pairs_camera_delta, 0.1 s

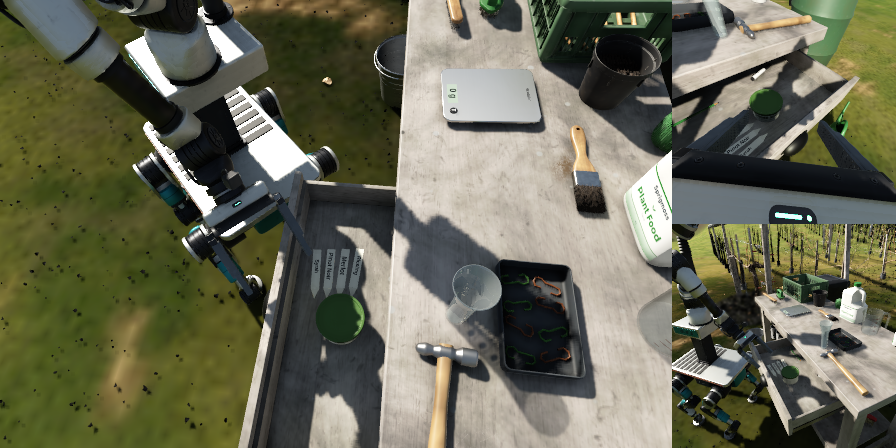R -117 89 818, 49 84 23, -82 53 -22, 128. Camera 1638, -6 -46 -88

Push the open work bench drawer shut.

position x=-41 y=-26 z=+21 rotation rx=-1.7 ry=-4.4 rz=-10.6
